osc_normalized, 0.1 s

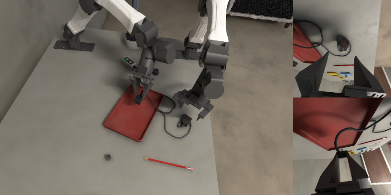R 429 49 74, 70 -20 -68, 31 95 4, 24. L 479 245 64, 30 -27 -92, 62 78 -2, 75. Camera 958 34 717, -63 5 -77, -2 100 9

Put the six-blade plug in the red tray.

[0.006, -0.011, -0.058, -0.016, 0.014, 0.000, 0.62, -0.022, 0.019, 0.056, -0.033, -0.076, 0.049, -1.00]
